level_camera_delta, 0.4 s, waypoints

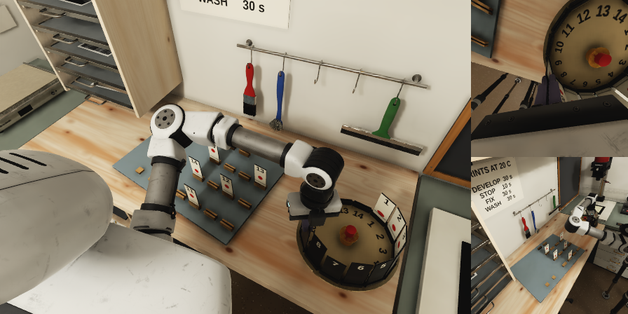R 145 666 367, 0 100 0, 100 0 7, 2. Base. Camera 844, -4 74 67, 100 5 0

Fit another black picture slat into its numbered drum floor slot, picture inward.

R500503500500500500524 B500500500
